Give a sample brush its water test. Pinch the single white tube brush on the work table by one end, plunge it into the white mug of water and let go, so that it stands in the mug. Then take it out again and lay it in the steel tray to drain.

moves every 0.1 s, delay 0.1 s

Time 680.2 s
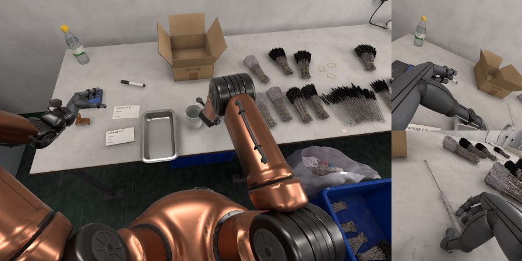C560 R524702395477588541588500548015t514518590i515556592m505537562r492534555e522594330 L416637362585530543549483415081t513510603i518411604m503411605r489410602e401554285

Rt500504500i500495500
Rt500504500i500495500
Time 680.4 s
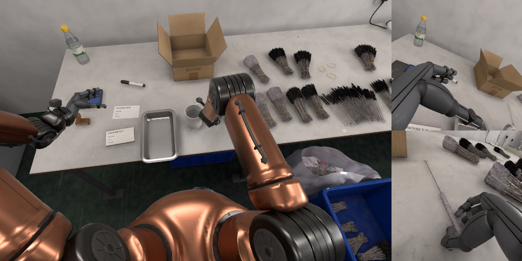C560 R524702395477588541588500548011t514521590i515553592m505537562r492534555e522594330 L416637362585530543549483415081t513510603i518411604m503411605r489410602e401554285

Rt500504500i500495500
Rt500504500i500495500
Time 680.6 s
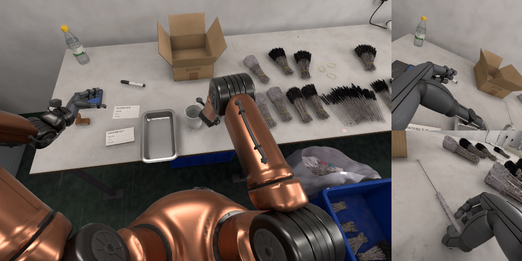C560 R524702395477588541588500548008t514523590i515550592m505537562r492534555e522594330 L416637362585530543549483415081t513510603i518411604m503411605r489410602e401554285

Rt500504500i500495500
Rt500504500i501495500
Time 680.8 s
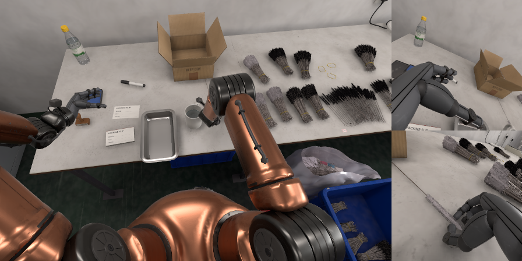C560 R524702395477588541588500548005t514525591i515548592m505537562r492534555e522594330 L416637362585530543549483415081t513510603i518411604m503411605r489410602e401554285

Rt500500499i500499499
Rt501502498i501497497m500500499r500500499
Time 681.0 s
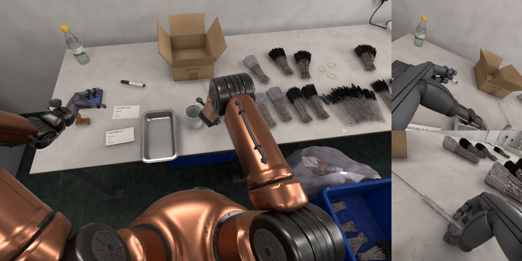C560 R524702395477588541588500548003t514526591i515546593m505537562r492534555e522594330 L416637362585530543549483415081t513510603i518411604m503411605r489410602e401554285

Rt501505497i501495496m500500497r500500497
hold
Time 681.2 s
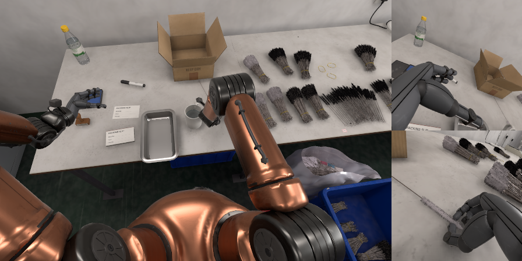C560 R524702395477588541588500548003t514525590i516546592m505537562r492534555e522594330 L416637362585530543549483415081t513510603i518411604m503411605r489410602e401554285

Rt500506498i501494497m500500497
Rm500500497r500500498
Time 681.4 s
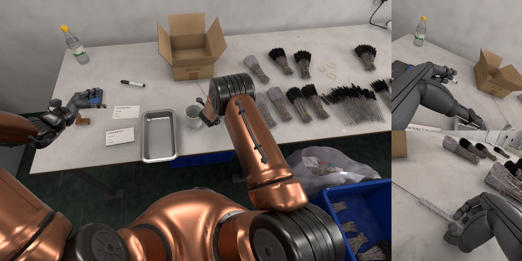C560 R524702395477588541588500548002t515527589i516546591m505537560r492534553e522594330 L416637362585530543549483415081t513510603i518411604m503411605r489410602e401554285

Ri501493497r500500498
Rt501506498m500500497r500500498
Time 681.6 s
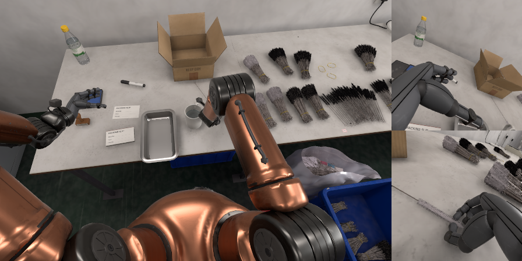C560 R524702395477588541588500548002t514527590i516546591m505537558r492534552e522594330 L416637362585530543549483415081t513510603i518411604m503411605r489410602e401554285

Rr500500498
R501498499
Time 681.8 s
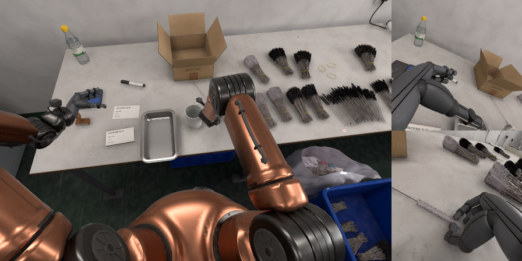C560 R524702395477588541588500548001t514527590i516545592m505537556r492534551e522594330 L416637362585530543549483415081t513510603i518411604m503411605r489410602e401554285

R505492495m500500498r500500498
R511485490
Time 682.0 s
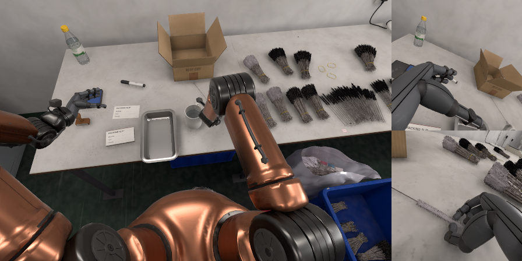C560 R525701394477588541588500548001t514527590i516545592m505537556r492534550e522594330 L416637362585530543549483415081t513510603i518411604m503411605r489410602e401554285

R521487480
R530492470m500501498r500501499
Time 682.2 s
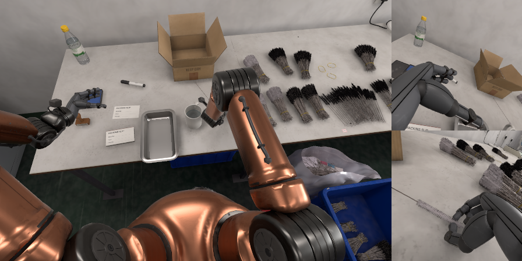C560 R528698391477588541588500548001t514527590i516545592m506537554r492534549e523589330 L416637362585530543549483415081t513510603i518411604m503411605r489410602e401554285

R535497465
R537499463
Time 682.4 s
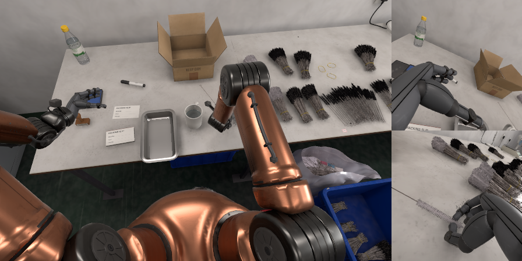C560 R533697386477588541588500548002t514527590i516545592m506537554r492534548e528585331 L416637362585530543549483415081t513510603i518411604m503411605r489410602e401555285

R538500462
R537500462499500500500t502506498r500501499
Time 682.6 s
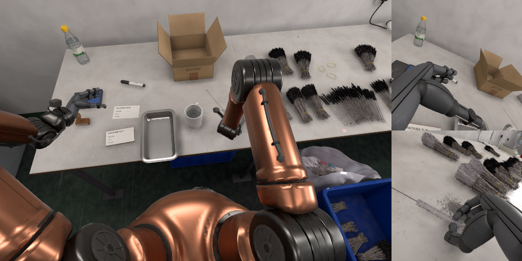C560 R543696376477588542587500548002t514527590i516545592m506538553r492535548e534583331 L416637362585530543549483415081t513510603i518411604m503411605r489410602e401555285

R533501466
R529502470
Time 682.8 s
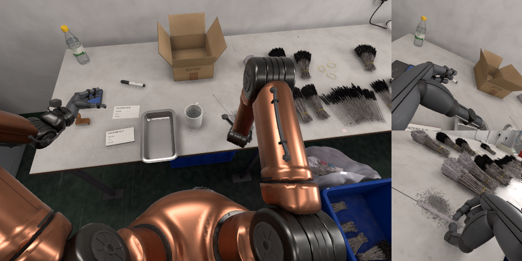C560 R549696370477588541587500548002t514527590i516545592m506538553r492535548e541582331 L416637362585530543549483415081t513510603i518411604m503411605r489410602e401555285

R523505477
R517509483
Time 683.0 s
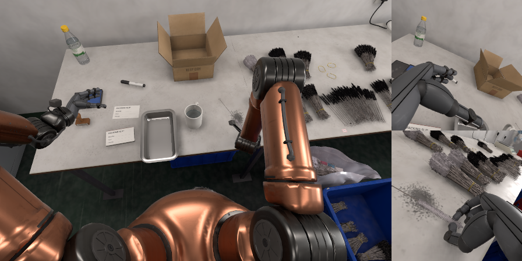C560 R557697362477588541587500549002t515527590i516545592m506538553r492536547e546582331 L416637362585530543549483415081t513510603i518411604m503411605r489410602e401555285

R512511487
R509509490t501505498i501495497
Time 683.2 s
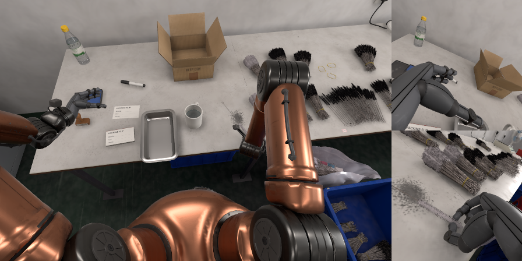C560 R560699358477588541587500548002t515527590i516545592m506538553r492536547e549584331 L416637362585530543549483415081t513510603i518411604m503411605r489410602e401555285

R505505495t500502499i500498499
R502502499t500499500i500501500
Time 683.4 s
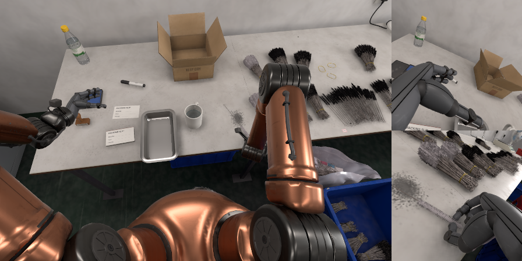C560 R562701357477588541587500548002t515527590i516545592m506538553r492536547e551587331 L416637362585530543549483415081t513510603i518411604m503411605r489410602e401554285

R500500500t500496500i500503500
Rt500494500i500505499
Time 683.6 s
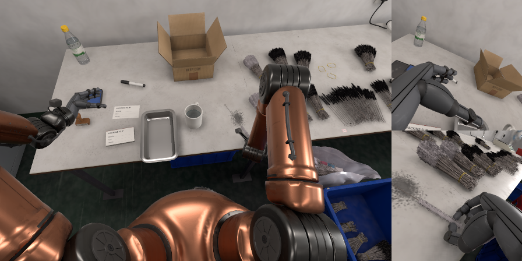C560 R562702357477588541587500548003t514526590i515547592m506538553r492536547e551587331 L416637362585530543549483415081t513510603i518411604m503411605r489410602e401554285

Rt500493500i499511499m500499504r500499504
Rt500497501i499508500m500500505r500498505
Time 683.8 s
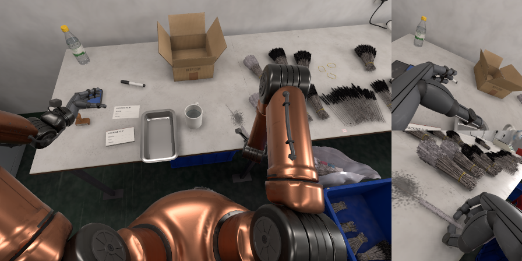C560 R562702357477588541587500548008t514522590i516549591m506538553r492536547e551587331 L416637362585530543549483415081t513510603i518411604m503411605r489410602e401554285

Rt500502500m500500506r500498507
Rt500503500m500500505
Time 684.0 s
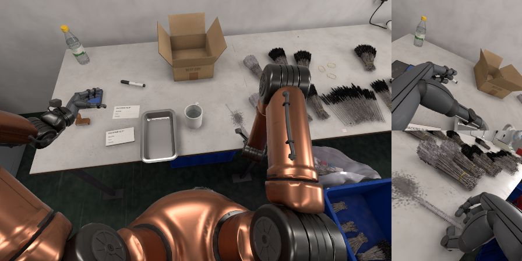C560 R562701357477588541587500548014t514520590i515555591m506537555r492535550e551587331 L416637362585530543549483415081t513510603i518411604m503411605r489410602e401554285

Rm500500504r500500503
Rt500501500m500499503r500500502
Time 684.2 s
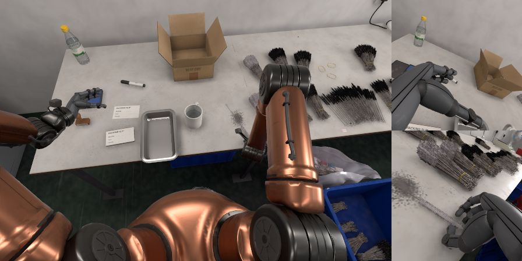C560 R562701357477588541587500548012t514522590i515556592m506537559r492534554e551587331 L416637362585530543549483415081t513510603i518411604m503411605r489410602e401554285

hold
Rm500500502
R500498500
R500490500
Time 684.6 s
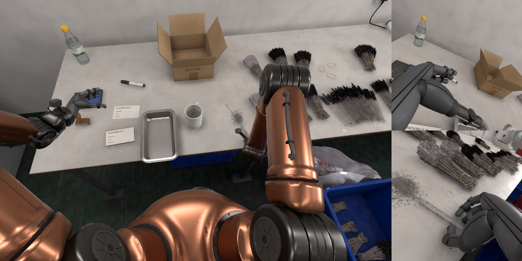C560 R562701357477588541587500548011t514523590i515556592m506536562r492534555e551587331 L416637362585530543549483415081t513510603i518411604m503411605r489410602e401554285

R499481502498500500500
R496475509496499504500
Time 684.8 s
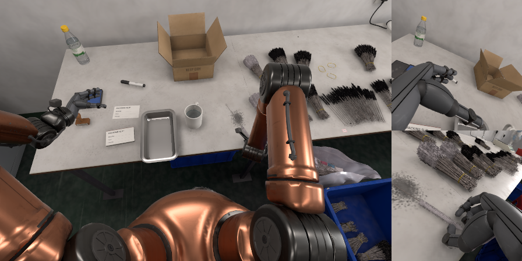C560 R562700357477588541587500549011t514523590i515556592m506537563r492534555e551585331 L416637362585530543549483415081t513510603i518411604m503411605r489410602e401554285

R493475517494498508500
R490483523493497512500
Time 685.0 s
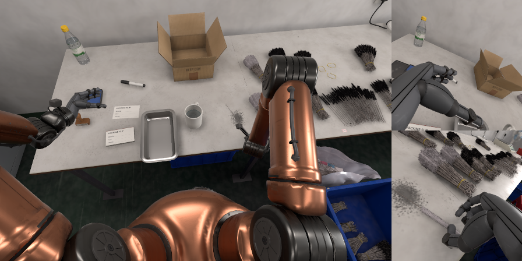C560 R561696357476589539587502549011t514523590i515556592m505537563r492534555e552579330 L416637362585530543549483415081t513510603i518411604m503411605r489410602e401554285

R488491527492497515500
R486494530492497515500
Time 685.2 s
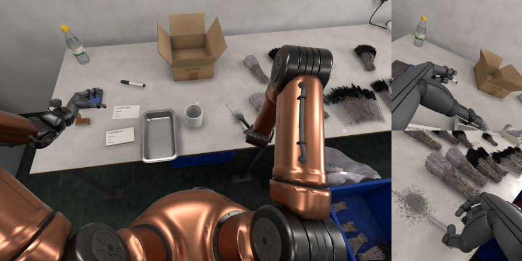C560 R558690363466588533585514550011t514523590i515556592m505537563r492534555e555572328 L416637362585530543549483415081t513510603i518411604m503411605r489410602e401555285

R485494534491496513500
R482495538490496506500
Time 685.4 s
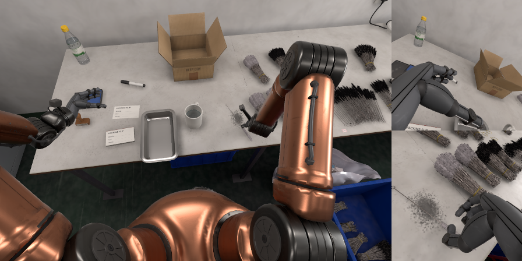C560 R555689370456585527582526551011t514523590i515556592m505537563r492534555e558570326 L416637362585530543549483415081t513510603i518411604m503411605r489410602e401555285

R479496540490495498500
R479498534492495491500
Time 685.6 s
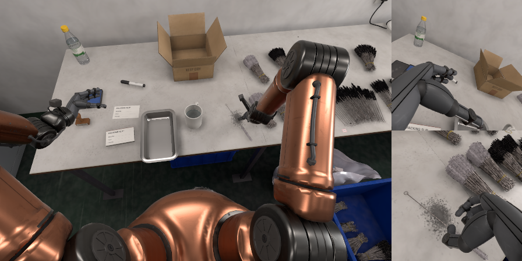C560 R551688378450585519578535551011t514523590i515556592m505537563r492534555e555570327 L416636362585530543549483415081t513510603i518411604m503411605r489410602e400554285

R483498526495496486500
R486498522497497483500 L500499499
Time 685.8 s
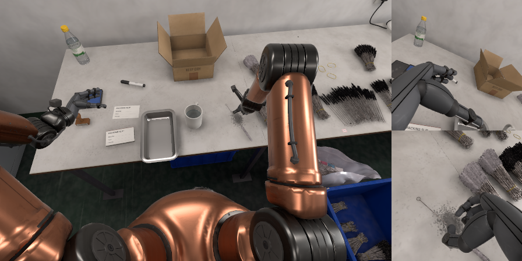C560 R547688385455588511578534552011t514523590i515556592m505537563r492534555e542572329 L416637362585530543549483415081t513510603i518411604m503411605r489410602e401554285

R487499521497497483500
R487500521497497483500
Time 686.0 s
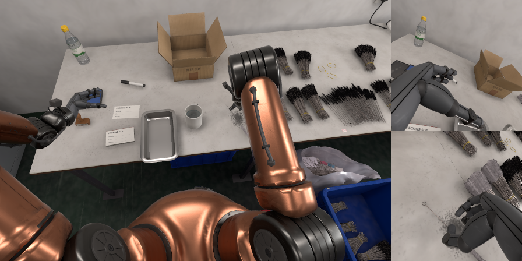C560 R545688389462592508580528553011t514523590i515556592m505537563r492534555e526577329 L416637362585530543549483415081t513510603i518411604m503411605r489410602e401554285

R487500520498497483500
R488500518498497484500
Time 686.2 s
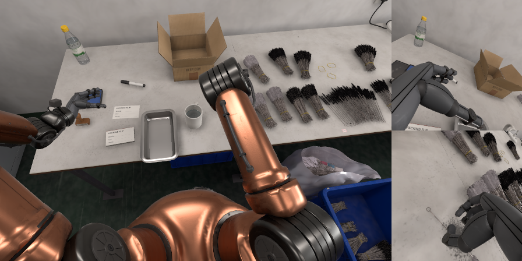C560 R542688394474596505582519555011t514523590i515556592m505537563r492534555e514585327 L416636362585530543549483415081t513510603i518411604m503411605r489410602e401554285

R490501515498498486500
R493501511498499490500
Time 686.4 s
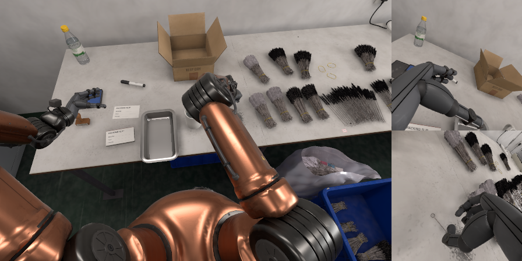C560 R540688399489599502582508557011t514523590i515556592m505537563r492534555e506594324 L416636362585530543549483415081t513510603i518411604m503411605r489410602e401554285

R496501507499499494500
R499500503500499497500
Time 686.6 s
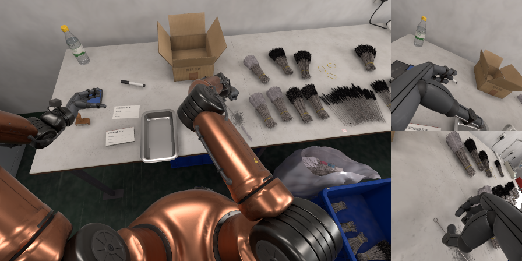C560 R538689401496600501582503557011t514523590i515556592m505537563r492534555e504600323 L416636362585530543549483415081t513510603i518411604m503411605r489410602e401554285

hold
hold
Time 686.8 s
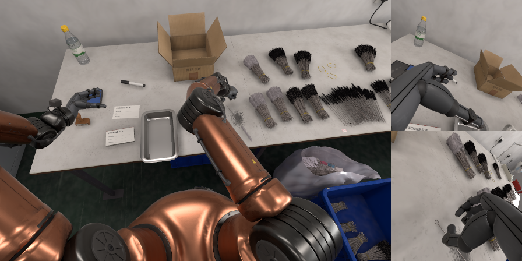C560 R538689402500600500582500558011t514523590i515556592m505537563r492534555e503602323 L416636362585530543549483415081t513510603i518411604m503411605r489410602e401554285

hold
R504507496
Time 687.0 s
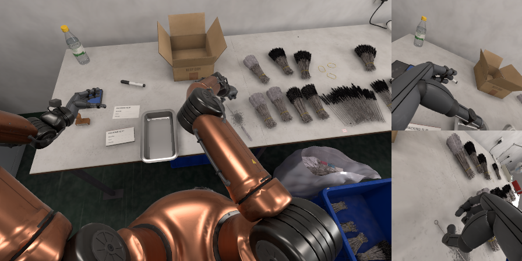C560 R538689402500600500581500558011t514523590i515556592m505537563r492534555e503602323 L416636362585530543549483415081t513510603i518411604m503411605r489410602e401554285

R507514493
R509519490
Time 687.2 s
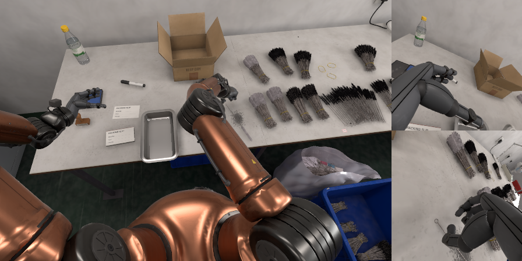C560 R539691401500600500581500558011t514523590i515556592m505537563r492534555e503602323 L416636362585530543549483415081t513510603i518411604m503411605r489410602e401554285

R510520490
R507518493
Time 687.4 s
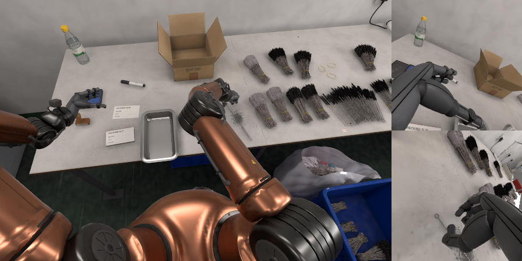C560 R541695399500600500581500558011t514523590i515556592m505537563r492534555e504604323 L416636362585530543549483415081t513510603i518411604m503411605r489410602e401554285

R504515496
R502513498
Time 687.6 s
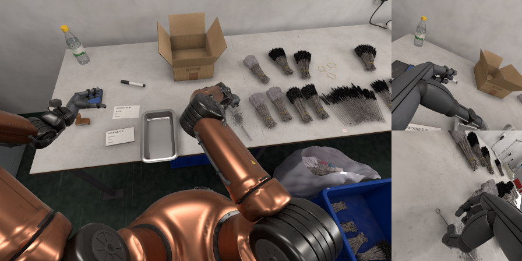C560 R542699398500600500581500558011t514523590i515556592m505537563r492534555e504607323 L416636362585530543549483415081t513510603i518411604m503411605r489410602e401554285

R501510499
R500506499
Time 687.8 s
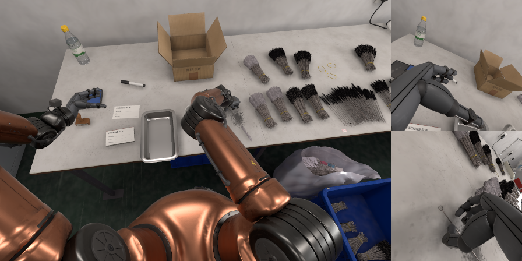C560 R542702397500600500582500558011t514523590i515556592m505537563r492534555e505609323 L416636362585530543549483415081t513510603i518411604m503411605r489410602e401554285

hold
hold
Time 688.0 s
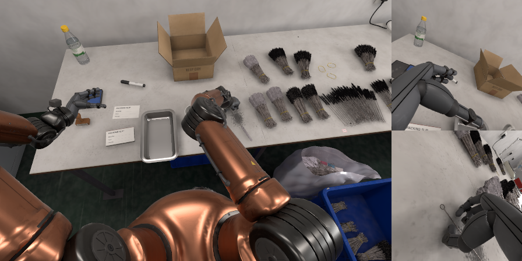C560 R542703397500600500582500558011t514523590i515556591m505537563r492534555e505610323 L416636362585530543549483415081t513510603i518411604m503411605r489410602e401554285

R500501500
R500502500t500504500i500495500
R500502500
Rt500504500
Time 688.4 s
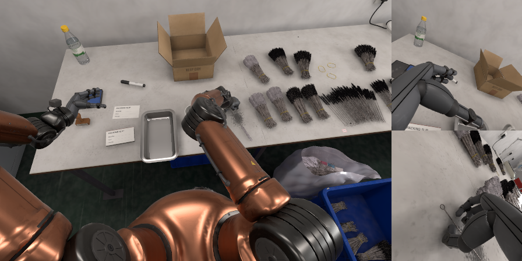C560 R543703397500600500582500558011t514523590i515556591m505537563r492534555e505610323 L416636362585530543549483415081t513510603i518411604m503411605r489410602e401554285

Ri500496501
Ri500496501
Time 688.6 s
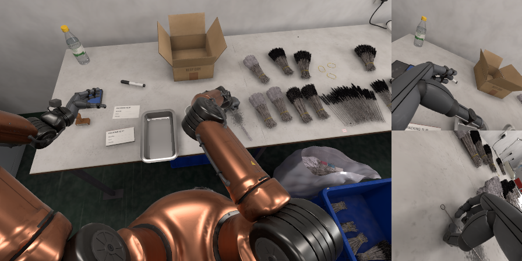C560 R542703398500600500581500558005t514526590i515552591m506537563r492534555e505611323 L416636362585530543549483415081t513510603i518411604m503411605r489410602e401554285

Rt500502501i500496501
Rt500497501i500496501
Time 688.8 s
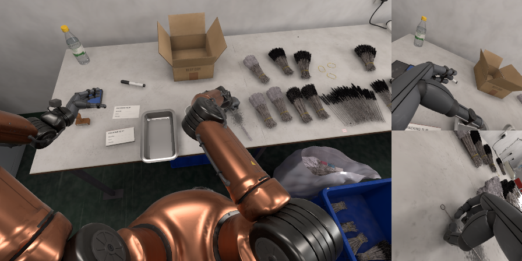C560 R543703398500600500581500558003t514527590i515549591m506537563r492534555e505610323 L416636362585530543549483415081t513510603i518411604m503411605r489410602e401554285

Ri500496501
Rt500496500i500496500
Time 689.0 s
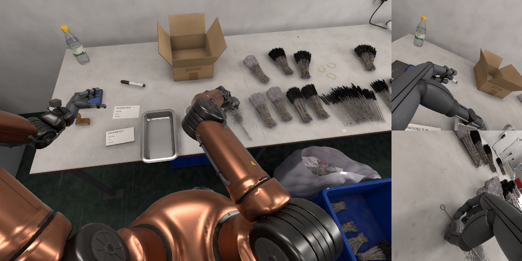C560 R543703398500600500581500558002t514528590i515547591m506537563r492534555e506610323 L416636362585530543549483415081t513510603i518411604m503411605r489410602e401554285

Rt501500500i500501500
Rt500504499i500499499m500500499r500500499
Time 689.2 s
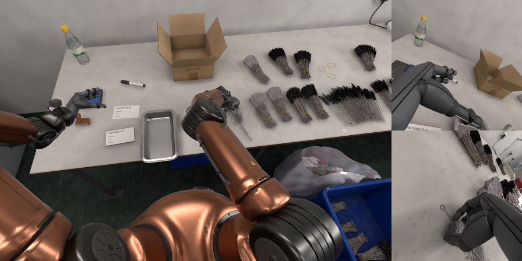C560 R543703398500600500581500558002t514526590i516544591m506537563r492534555e505610323 L416636362585530543549483415081t513510603i518411604m503411605r489410602e401554285

Rt501506498i501498498m500500497r500500497
hold
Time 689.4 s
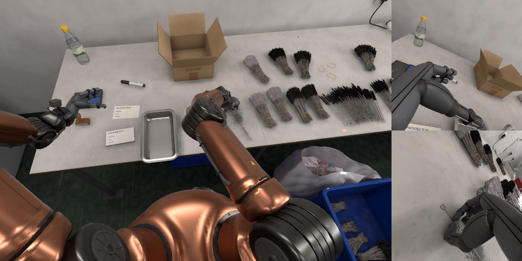C560 R542703397500600500581500558001t515528590i516545590m506537562r492534555e506610323 L416636362585530543549483415081t513510603i518411604m503411605r489410602e401554285

Rt500504499i500497499m500500497
Ri500498500m500500497r500500498
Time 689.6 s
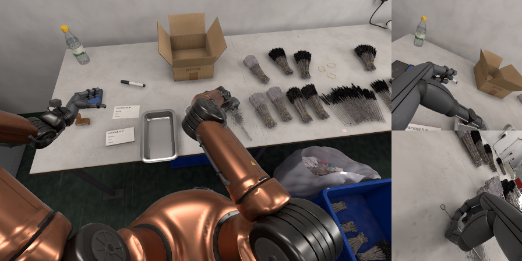C560 R542703397500600500581500558000t515531588i517543589m506537560r492534553e505611323 L416636362585530543549483415081t513510603i518411604m503411605r489410602e401554285

Rr500500498
Rm500500497r500500498
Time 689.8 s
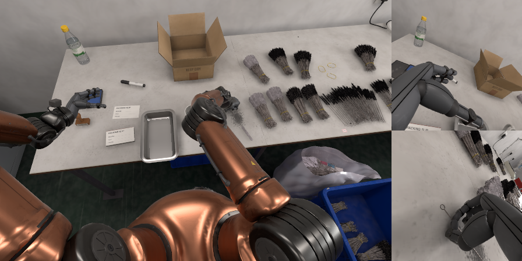C560 R542703397500600500581500558000t515531589i516542589m506537559r492534552e506611323 L416636362585530543549483415081t513510603i518411604m503411605r489410602e401554285

R501499500i500498500r500500498
R500493499t500502500m500500497r500501498
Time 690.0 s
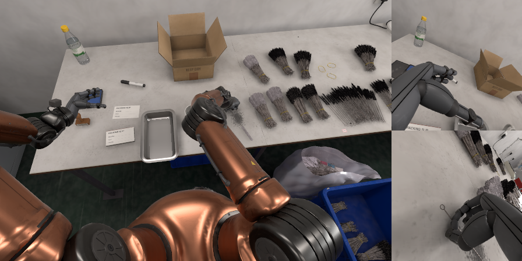C560 R542703397500600500581500558000t515531589i516542590m506537557r492534551e506611323 L416636362585530543549483415081t513510603i518411604m503411605r489410602e401554285

R498484499500499501500
R494473498501498503500t500503499i500497499
